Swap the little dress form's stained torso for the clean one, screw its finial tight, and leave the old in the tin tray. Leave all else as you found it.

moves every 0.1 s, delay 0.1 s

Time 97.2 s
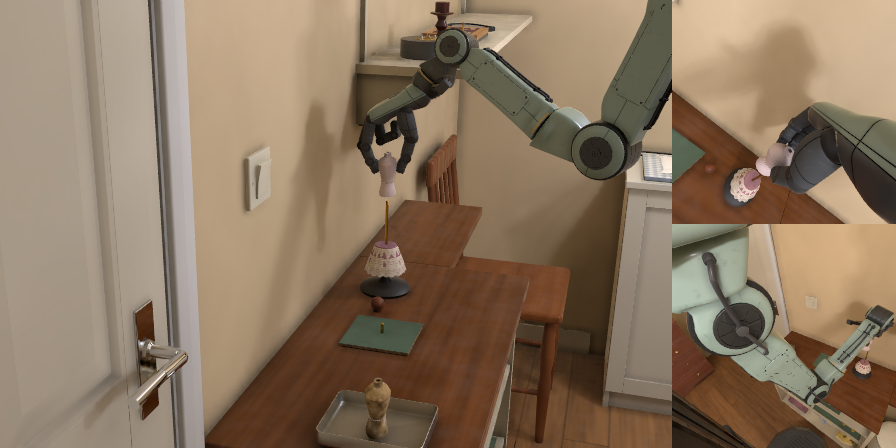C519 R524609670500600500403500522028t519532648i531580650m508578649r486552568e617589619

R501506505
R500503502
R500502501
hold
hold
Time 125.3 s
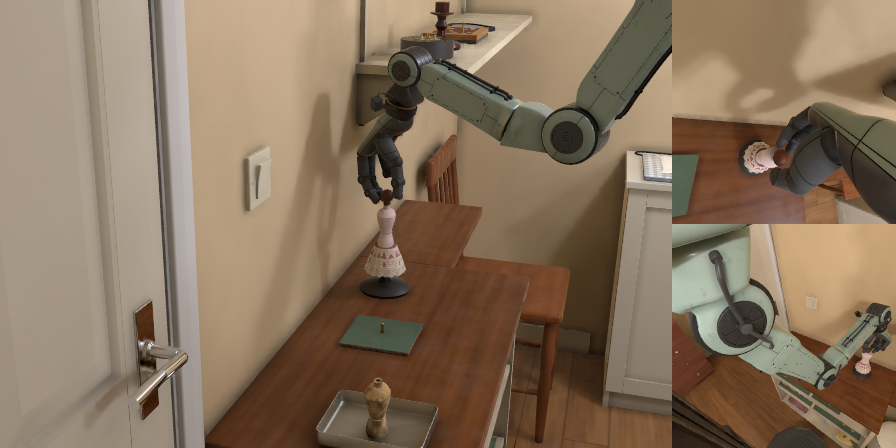C519 R525626672525594476435534568035t519529648i531583650m508582649r487549576e604583624

R499500498500465500500m500500501r500500502
R499500498500464500500
R500500498500464500500
R500500498500465500500
R500500498499465500500
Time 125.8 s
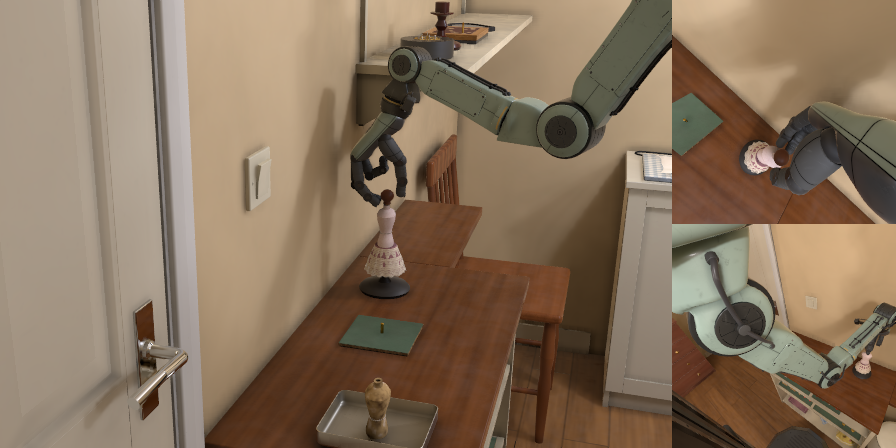C519 R524626672534594497407534510034t519530648i531583650m508583650r486549580e602581627

R500499498499465500500
R501500498500465500500
R501500498500464500500
R501500498499464500500
R501499498500465500500
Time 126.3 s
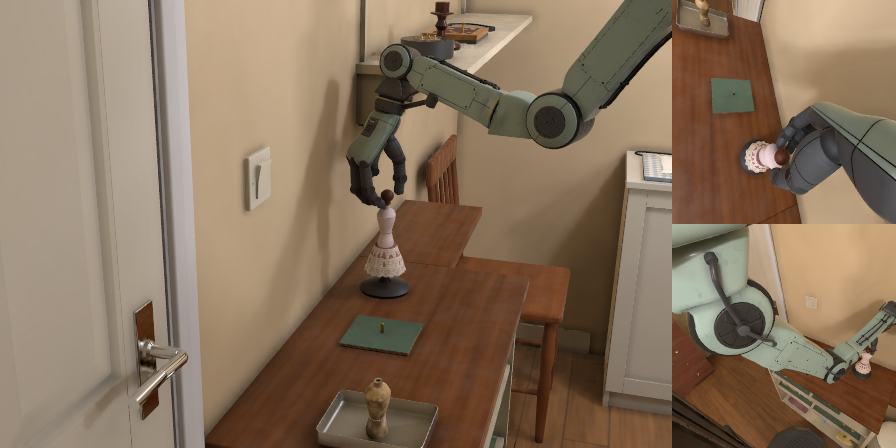C519 R524626672529594519421534449034t519530648i531583650m508583650r486549580e598577631

R502500498500465500500
R502500499500465499500
R502500500500464499500
R502500500500464500500
R502499500500467500500
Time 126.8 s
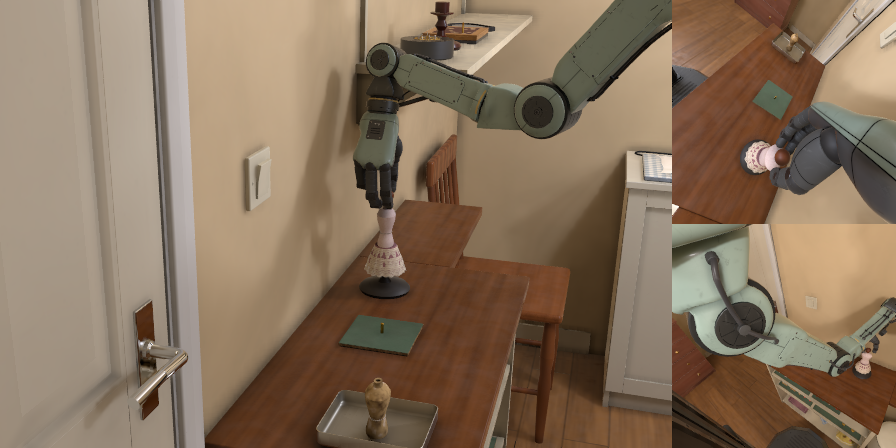C519 R525626671510594533472535410034t519530648i531583650m508583650r486549580e592573633

R501500499500480499500
R500500499
hold
hold
Rm500498500
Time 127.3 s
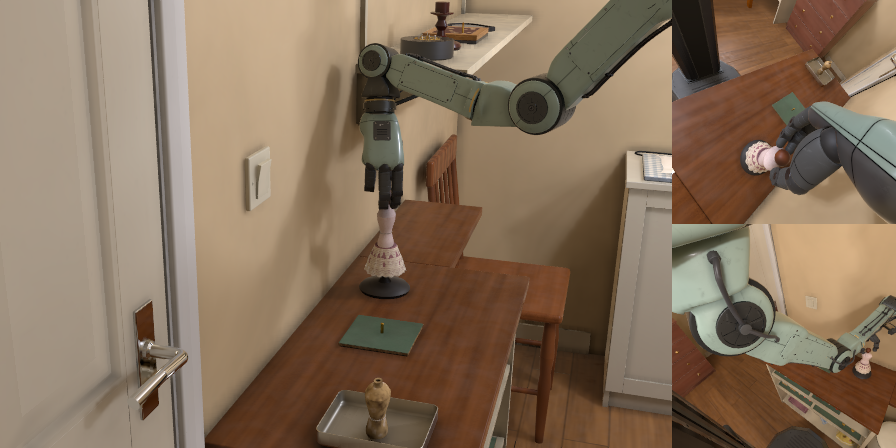C519 R525626671500594535501535406034t519530648i531583650m508583650r486549580e590572633

Rt500504501i500496501m500494500
Rt500508501i500493501m500491500
Rt500510500i500490500m500494500
Rt500506500i500494500m500494500
Rt500502499i500498499m500498499
Rt501507498i499497499m500496498r500500499
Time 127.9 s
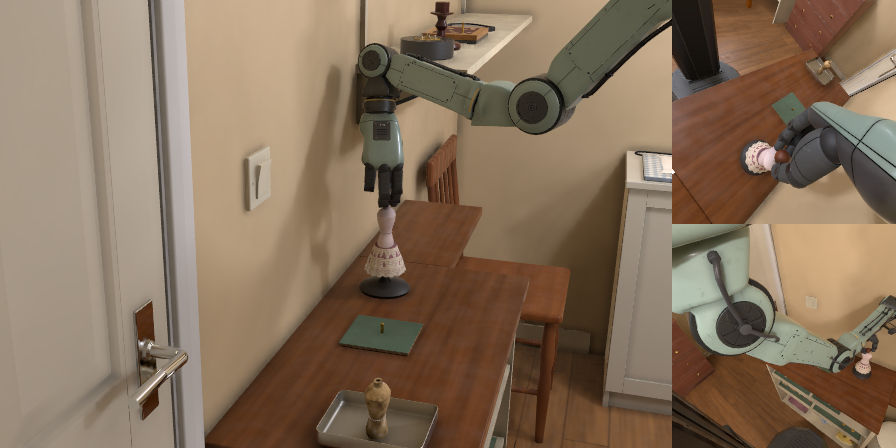C519 R525626671500594535501535406020t519536649i531575651m508575651r486549580e590572633

Rt501512496i499494498m499494497r500500496
R500500501500502500500t502515496i498493498m499492497
R499500500500515500500r500500496
R498500500500529500500i499492498m500492497r500500497
R498500501500535501500r500500497
R498500501500536501500t501514496r500501497
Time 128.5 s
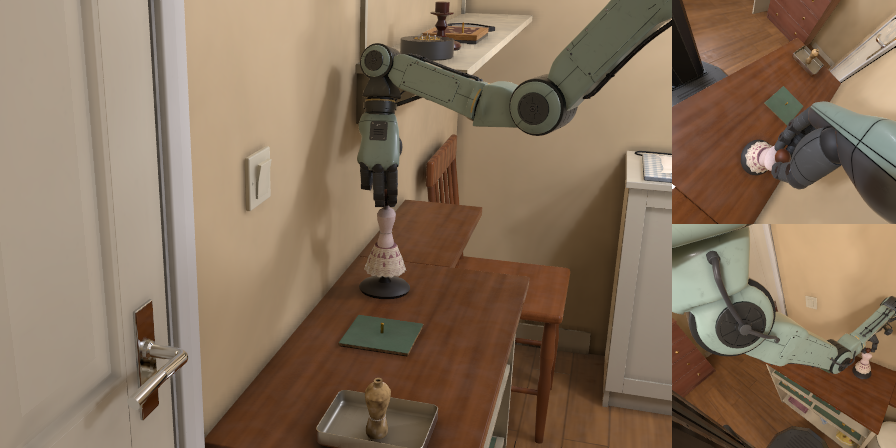C519 R525626671508594534480535408017t519538649i531575650m508574650r487549574e591573634

R498500501500536501500
R498500502500536501500i498493498r500501497
R498500502500536501500
R498500502500536500500r500501497
R499500502500536500500
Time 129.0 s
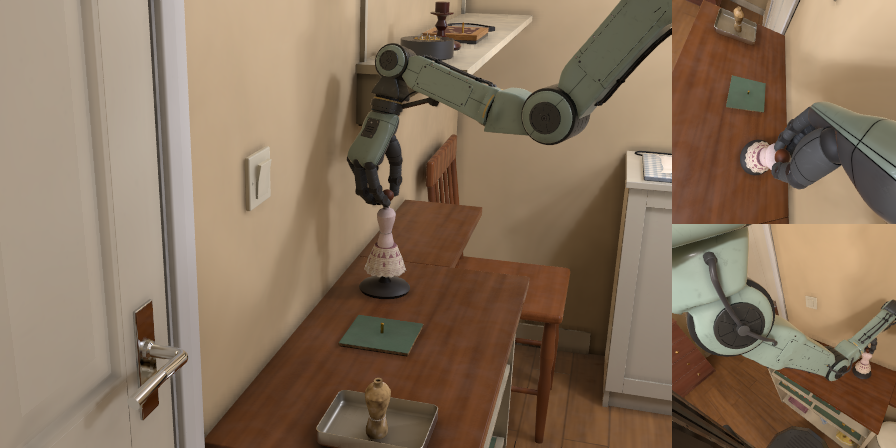C519 R524626672527594521426534443017t519538649i531574650m508574650r486550570e597577632

R499500502500536501500
R499500503500536501500
R500500503501536500500r500501499
R500500503501536500500
R500500502500536500500
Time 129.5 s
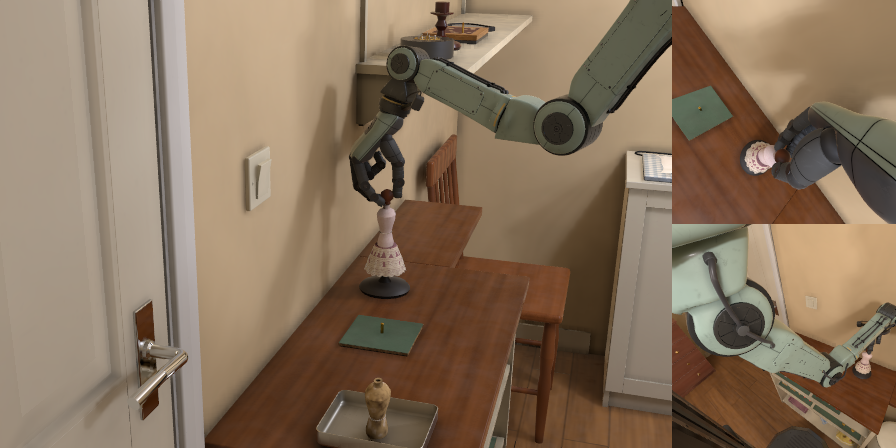C519 R524626672534594498406534504017t519538649i531574650m508574650r486551568e602580628

R500500502500536500500
R501500503501536500500
R502500503501536500500
R501500502500536500500
R501500502500536500500
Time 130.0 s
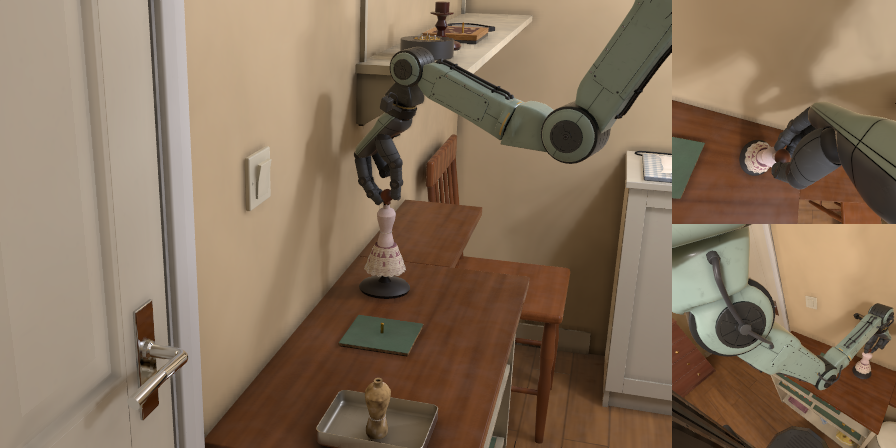C519 R525626672525594477431534563017t519538649i531574650m508574650r486552567e604583624

R502500502501536500500
R502500501501535500500
R503500500500535499500
R503500501500536499500
R502500501500534500500
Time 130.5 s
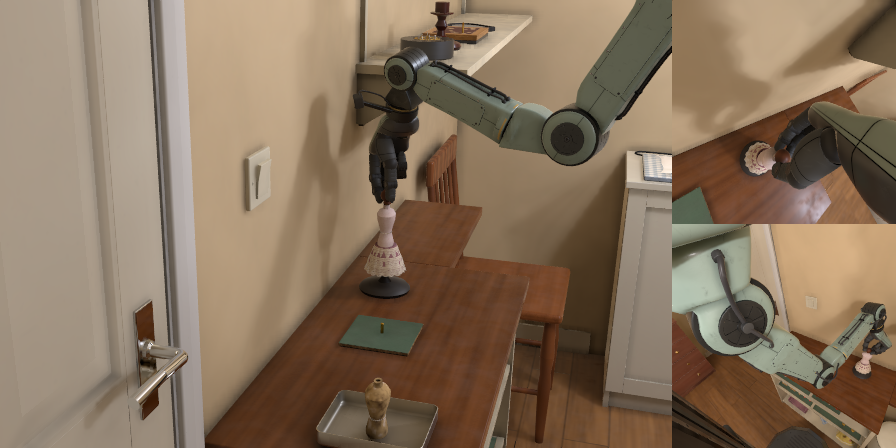C519 R525626672504594466487534593017t519538649i531574650m508574650r486552567e603583622

R501500500500520500500
R501500501500507499500
hold
hold
Rt501511497i499495498m500495498
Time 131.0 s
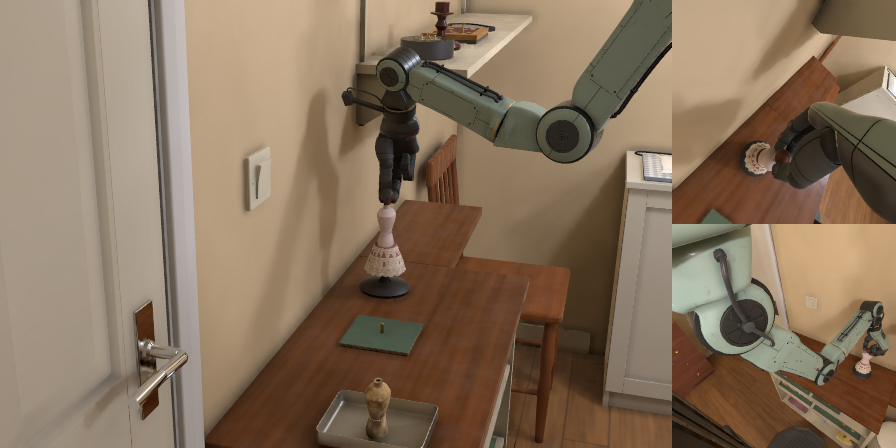C519 R525626672493594467518534592017t519538649i531574650m508574650r486552567e601582622

R500500500500498500500t500504499i500498499m500498499
R500500500500497500500t500499500i500501500m500501500
R501500500500494500500
R500499501500482500500i500501500m500501500
R499499500500469500500t500501500i500501500m500501500
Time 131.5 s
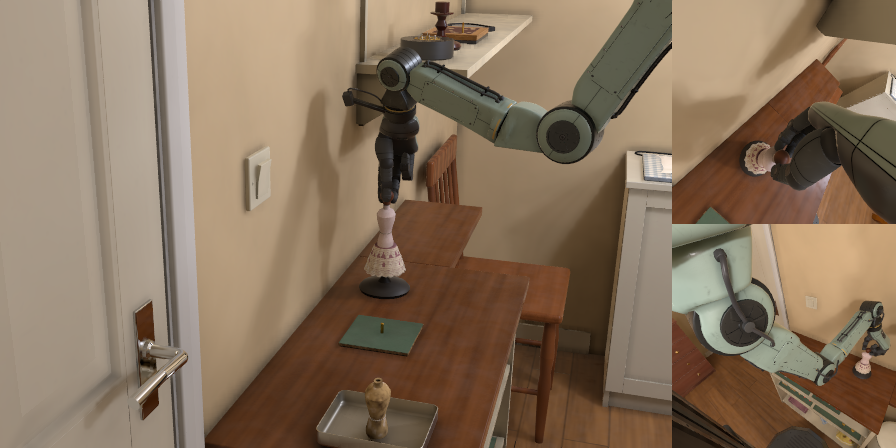C519 R525626672496594466510534594021t519535649i531575650m508575650r486552567e601582622

R498500500500464500500t499499500i500503500m500503500
R498500500500464500500t500495499i500507500m500507500r500499503
R498500499500464500500t500493499i500507500r500499506
R498500499500464500500t500495500i500504500r500499506
R498500499499464500500t500499500r500499507
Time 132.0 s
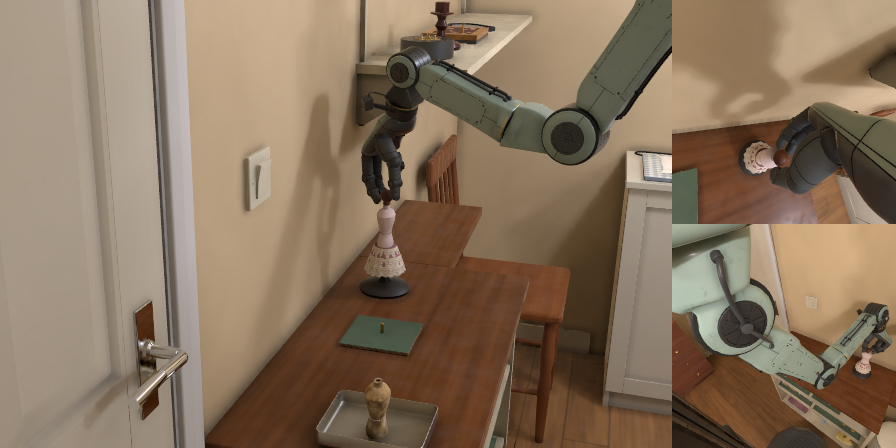C519 R525626672519594472450534580034t519529648i531583650m508582650r486551572e603583623

R498500498499464501500r500499506
R499500498500465501500r500498505
R499500498500465501500
R499499498500465500500
R500500498500464500500
